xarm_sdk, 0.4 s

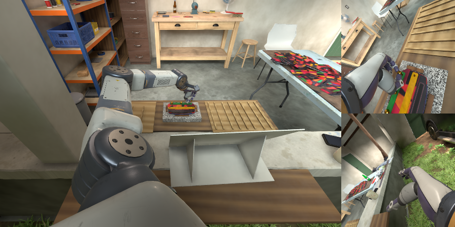R 496 -313 282, 69 66 -30, 69 -72 -1, 96, tips 15 -12 123, 21 106 124, 4 106 125, -13 107 122, -28 104 102. L 534 677 64, 1 1 -100, -93 -36 -1, 1, tips 18 -35 106, 19 -57 108, 6 -45 63, -10 -43 56, -22 -42 51. Base. Head 62 41. Camera 89 74 618, 35 67 -66, 89 -46 0
right.set_servo_cartesian([495.6, -313.5, 282.3, -178.0, -72.7, 42.0])
right.set_gripper_position(850)
right.move_thumb(14.9, -12.0, 123.1)
right.move_index(21.1, 105.6, 124.2)
right.move_middle(3.9, 106.3, 125.3)
right.move_ring(-12.5, 106.7, 121.6)
right.move_little(-28.2, 104.4, 102.2)
left.set_servo_cartesian([534.2, 676.6, 64.1, -179.2, 0.0, -69.1])
left.set_gripper_position(7)
left.move_thumb(18.4, -34.9, 106.4)
left.move_index(18.6, -56.8, 108.2)
left.move_middle(6.2, -44.7, 62.9)
left.move_ring(-9.9, -43.3, 55.7)
left.move_little(-21.7, -41.5, 51.1)
base.move(0.0, 0.0, 0.0)
head.move(62.5, 41.4)

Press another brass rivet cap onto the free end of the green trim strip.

right.set_servo_cartesian([495.6, -313.4, 282.4, -178.1, -72.7, 42.0])
left.set_servo_cartesian([533.6, 677.6, 51.3, -178.7, 0.0, -69.1])
left.set_gripper_position(0)
left.move_thumb(21.1, -55.3, 93.5)
left.move_index(22.8, -37.8, 93.2)
left.move_middle(6.2, -44.4, 63.5)
left.move_ring(-10.2, -42.7, 55.7)
left.move_little(-21.1, -40.8, 51.4)
base.move(0.1, -0.1, 0.0)
